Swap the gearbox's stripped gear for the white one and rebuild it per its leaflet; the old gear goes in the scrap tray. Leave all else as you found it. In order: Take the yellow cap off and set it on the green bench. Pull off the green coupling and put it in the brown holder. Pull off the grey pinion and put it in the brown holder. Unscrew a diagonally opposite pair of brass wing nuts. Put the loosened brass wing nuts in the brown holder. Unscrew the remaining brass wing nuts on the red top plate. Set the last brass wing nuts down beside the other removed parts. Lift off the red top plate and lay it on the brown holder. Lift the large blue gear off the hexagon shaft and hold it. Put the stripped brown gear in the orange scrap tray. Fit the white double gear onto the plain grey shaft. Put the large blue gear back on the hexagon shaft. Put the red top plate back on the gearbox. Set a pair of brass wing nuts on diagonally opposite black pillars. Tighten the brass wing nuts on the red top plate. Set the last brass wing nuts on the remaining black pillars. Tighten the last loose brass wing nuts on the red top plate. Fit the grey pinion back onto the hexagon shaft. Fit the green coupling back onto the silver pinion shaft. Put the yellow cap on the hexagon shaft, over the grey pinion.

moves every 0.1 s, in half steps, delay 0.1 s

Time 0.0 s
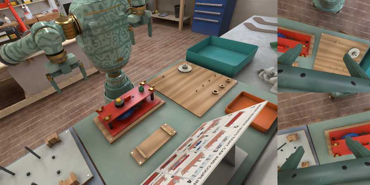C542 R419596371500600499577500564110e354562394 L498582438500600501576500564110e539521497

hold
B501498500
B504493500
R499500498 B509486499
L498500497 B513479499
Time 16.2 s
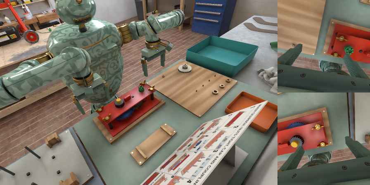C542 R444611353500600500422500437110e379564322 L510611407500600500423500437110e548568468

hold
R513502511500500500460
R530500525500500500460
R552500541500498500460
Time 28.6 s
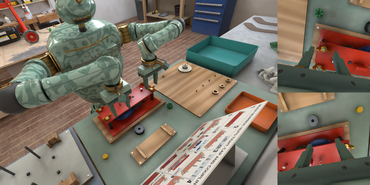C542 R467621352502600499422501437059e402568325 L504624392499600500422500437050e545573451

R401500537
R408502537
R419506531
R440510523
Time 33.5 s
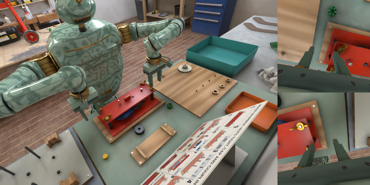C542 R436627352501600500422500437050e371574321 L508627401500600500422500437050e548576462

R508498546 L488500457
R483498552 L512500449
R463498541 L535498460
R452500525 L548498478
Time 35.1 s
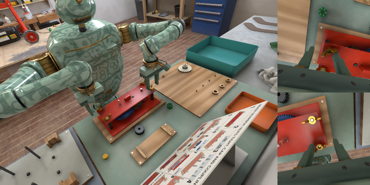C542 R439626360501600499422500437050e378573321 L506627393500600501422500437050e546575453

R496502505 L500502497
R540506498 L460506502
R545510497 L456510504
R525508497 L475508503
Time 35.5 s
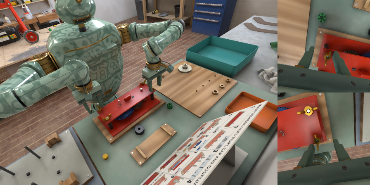C542 R438627362501600499422500437050e379574321 L507628391500600501422500437050e546576452

R507504500 L490504503
hold
L498500501
hold
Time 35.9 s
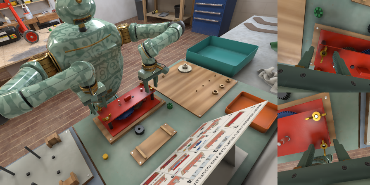C542 R441628362501600499422500437050e382575321 L504629392500600500422500437050e545577451

hold
hold
hold
R498498501
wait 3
R500498500500500500460 L500498500500500500460
R500498500500500500460 L500498500500500500460
R498498501500500500460 L498498501500500500462
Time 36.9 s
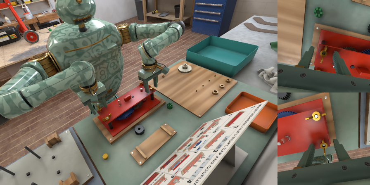C542 R441628362501600499422500437048e382574321 L504629392500600501422500437038e545577451

R500500503500500500483 L498500501
hold
hold
R498492501 L500492500
R498480501 L498480501
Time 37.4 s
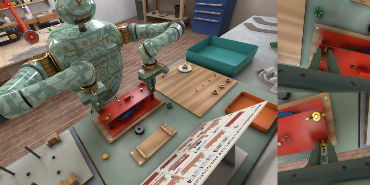C542 R441628362501600499422500437017e382574321 L504629392500600501422500437017e545576451

R506470495 L503468490
R517466485 L512464472
R535472467 L524472445
R557482446 L536494420
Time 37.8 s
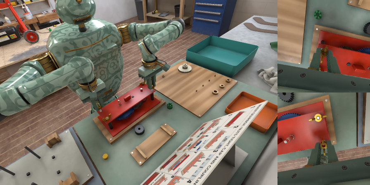C542 R443623361501600499422500437017e382571321 L505623389499600501422500437017e544573449

R575492433 L538528416
R579496428 L530568432
R577508432 L520594456
R572526436 L512604476
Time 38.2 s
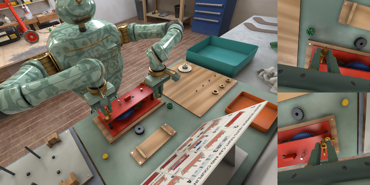C542 R457620348500600500422500437017e389569322 L512629373499600502422500437017e540575439

R562552445 L506596488
R545578460 L500576497
R527592476 L498552501
R513594488 L498534501
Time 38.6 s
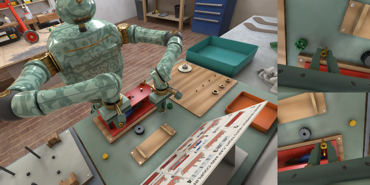C542 R469631336500600500422500437017e398574323 L513648369499600501422500437017e539586436

R506582495 L498522501
R502564499
R500544500
R498530501
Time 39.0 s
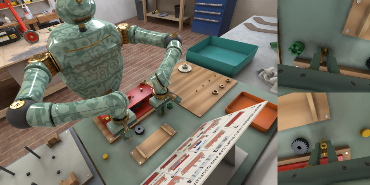C542 R471648334500600500422500437017e400584324 L513653369500600500422500437017e539589436

R498518501
hold
hold
hold
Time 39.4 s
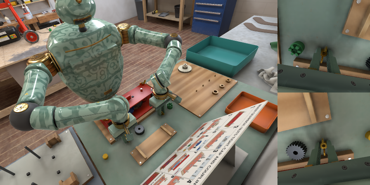C542 R471652334501600499422500437017e400587324 L513653369500600500422500437017e539589437

R500500500500500500533 L498500501500500500533
hold
hold
R500498503
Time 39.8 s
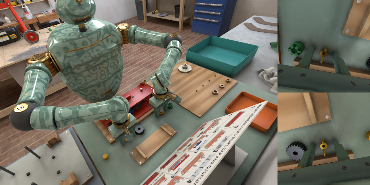C542 R471652334501600499422500437050e401587324 L513653369500600500422500437050e539589437

R500488503 L500488500
R498472501 L501468502
R498446501 L500440503
R497420502 L496412505
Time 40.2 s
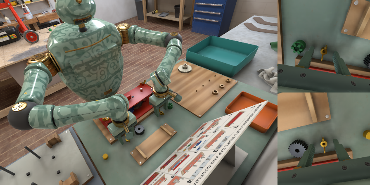C542 R471649334501600499422500437050e400585324 L514649370499600500422500437050e539588437

R492402506 L491398514
R484398512 L483394527
R468410523 L472410547
R448428538 L460436568
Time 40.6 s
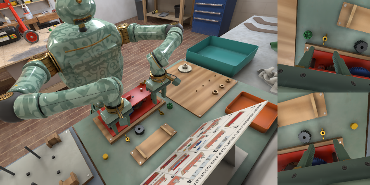C542 R469629336501600499422500437050e398574323 L511628373500600500422500437050e540576439

R435454547 L451464585
R430482550 L445484594
R440500543 L445498594
R458510531 L449504589
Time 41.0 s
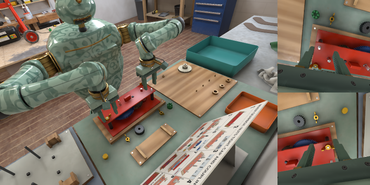C542 R456621345501600499422500437050e388569322 L501622391500600500422500437050e544572448

R479510518 L458508572
R491506509 L470512551
L482510530
hold
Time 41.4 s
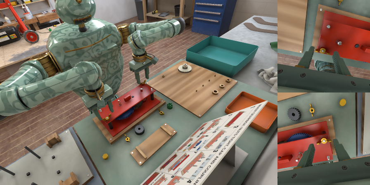C542 R452622349501600499422500437050e385570321 L493623404500600500422500437050e546574454

hold
hold
R498500467 L500502534
R498504440 L501504563
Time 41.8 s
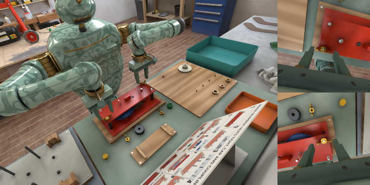C542 R452623348501600500422500437050e385570321 L493624406500600500422500437050e546574454

R497514455 L501514549
R497526490 L499526513
R495522524 L502522476
R488510545 L510510456
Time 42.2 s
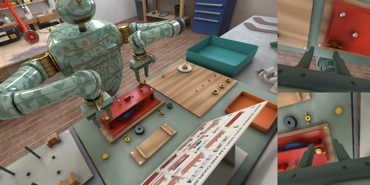C542 R451626341501600500422500437050e382572321 L493628413499600501422500437050e548577460

R472500547 L527500456
R454500538 L544498466
R451500511 L549498492
R459500485 L540498518
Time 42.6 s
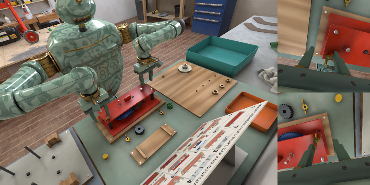C542 R445627349501600499422500437050e379573321 L500628405499600501422500437050e547577458

R480498462 L519500540
R501498450 L498500551
R526498454 L472500547
R543498467 L455498533
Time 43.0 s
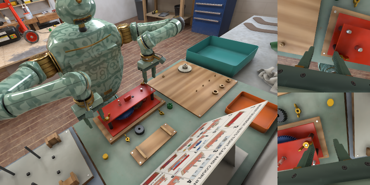C542 R442627341501600500422500437050e373573321 L502628413500600500422500437050e549577467

R547498493 L451498508
R540498518 L460498482
R519498540 L479500461
R496500552 L502500449
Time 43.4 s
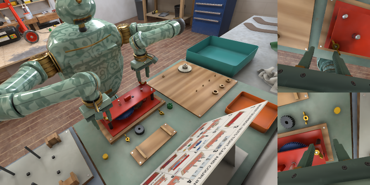C542 R451627341500600500422500437049e381573321 L494628413500600501422500437049e548577462

R471500548 L529498454
R455500533 L545498470
R450498506 L548498498
R460498479e452492502 L538498522
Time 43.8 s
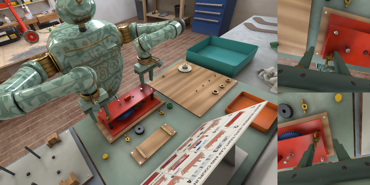C542 R445627349501600499422500437050e379573321 L500628405499600501422500437050e547577458

R482498459 L516498543
R508498450 L492500553
R530498456 L468500545
R545498470 L455500530
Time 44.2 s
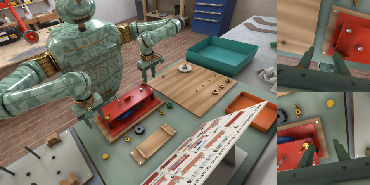C542 R443627341501600500422500437050e373572321 L502628413500600500422499437050e549577468

R548498498 L452498502
R538498525 L462498478
R514498544 L484498457
R489500553 L508498450
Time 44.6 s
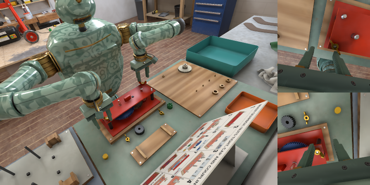C542 R451626341500600499422500437049e381572321 L494628412500600501422500437049e548577461

R466500545 L531498458
R452500530 L547498473
R452498502 L547498503
R464498477 L534498527
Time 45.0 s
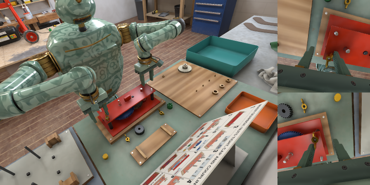C542 R444627349501600499422500437050e379572321 L501628405499600501422500437050e547576459

R487498458 L510500545
R512498449 L489500553
R534498458 L466500545
R547498476 L453500527
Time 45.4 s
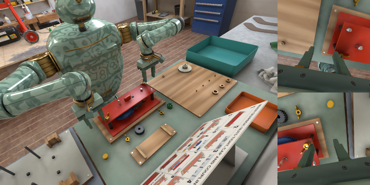C542 R443626340501600500422501437050e373572321 L502627413500600500422500437050e549577468

R545500504 L453498497
R533500528 L464498471
R510498545 L487498455
R486498552 L512498449
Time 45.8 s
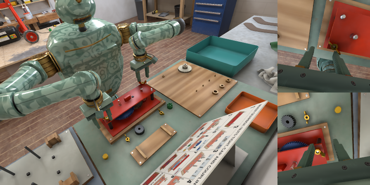C542 R451626342500600499422500437049e381572321 L493627412500600501422501437049e548577461

R463498544 L535498460
R450500524 L549498479
R454500494 L545498507
R467500472 L531498532
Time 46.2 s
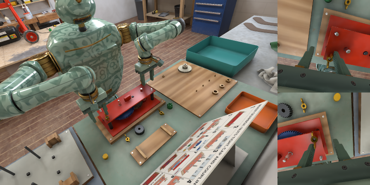C542 R444626349501600499422500437050e378572321 L501627405499600501422500437050e547576459

R493498456 L507500547
R515498449 L482500553
R536498461 L462500540
R548498480 L451500521
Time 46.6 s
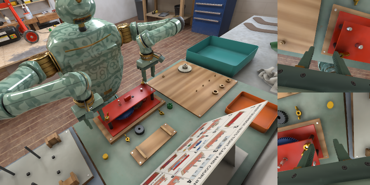C542 R443626340501600500422500437050e373572321 L501627414500600500422500437050e549577468

R544498510 L455498493
R531498532 L469498468
R505498548 L493498453
R480498551 L518498450
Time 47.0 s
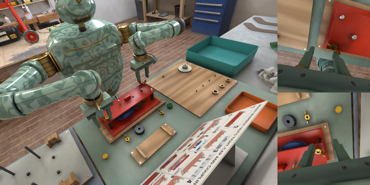C542 R451626342500600499422500437049e382572321 L494627411500600501422500437049e548577460

R459500539 L537498463
R457500519 L541500482
R496504505 L503504498
R539506499 L459506505
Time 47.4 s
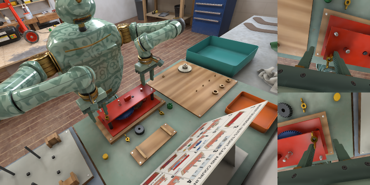C542 R445626349501600499422500437050e378573321 L500627405499600501422500437050e547576459

R545510497 L454508504
R526508498 L474508502
L490504503
hold
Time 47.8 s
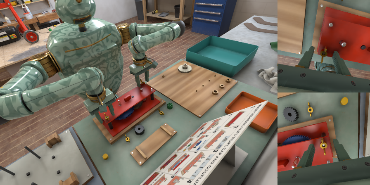C542 R452628348501600500422500437050e385573321 L493629405500600501422500437050e546577454

R500500500 L498500501
hold
hold
hold
R498498501500500500460 L500498500500500500460
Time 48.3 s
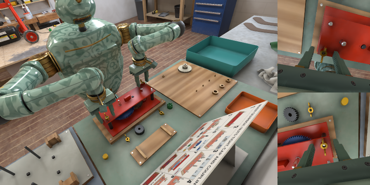C542 R452628348501600499422500437050e385574321 L493629405500600501422500437050e546578454

R498498501500500500460 L500498500500500500460
R500498500500500500460 L498500501500500500460
R500500500500500500483 L500500503
hold
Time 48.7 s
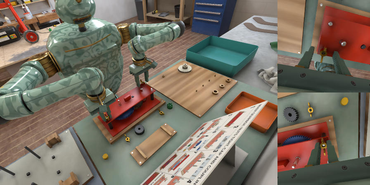C542 R452628348501600500422500437017e385574321 L493629405499600501422500437050e546578454

hold
L500498500500500500468
hold
R498492501 L500492500
R498478501 L500480500
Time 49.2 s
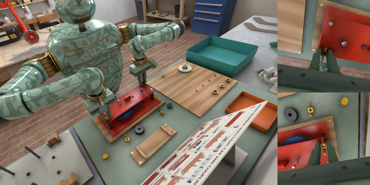C542 R452628348501600500422500437017e385574321 L493629405499600501422500437017e546578454

R505466489 L500468490
R511464467 L504464472
R519474442 L512472445
R528494413 L516482417
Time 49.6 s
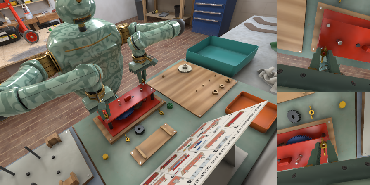C542 R453622345501600500422500437017e385570321 L493623403499600500422500437017e546574452

R529528410 L519492397
R523566426 L521496389
R516594451 L522506390
R510604473 L521518396
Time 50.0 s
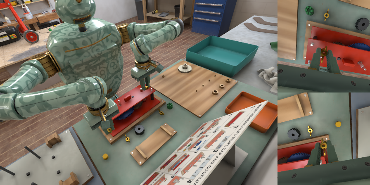C542 R458628328500600500422500437017e386572321 L497621383499600502422500437017e540571440

R505596489 L519544410
R500574497 L514572431
R498552501 L510594456
R500536503 L504600475
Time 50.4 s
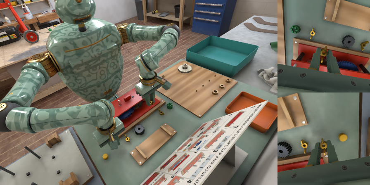C542 R460647324500600500422500437017e388583321 L501630364499600502422500437017e533575428

R500522503 L502590489
L499570496
L500550500
L498534501
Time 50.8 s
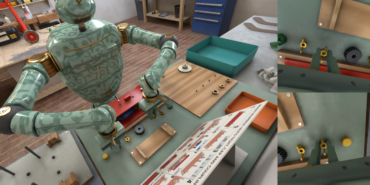C542 R460652324500600499422500437017e388586321 L502648360499600501422500437017e532586425

L498520501
hold
hold
hold
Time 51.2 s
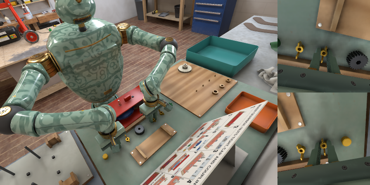C542 R460652324500600499422500437017e388586321 L502653360499600500422500437017e531589425

R498500501500500500530 L500500503500500500533
hold
hold
hold
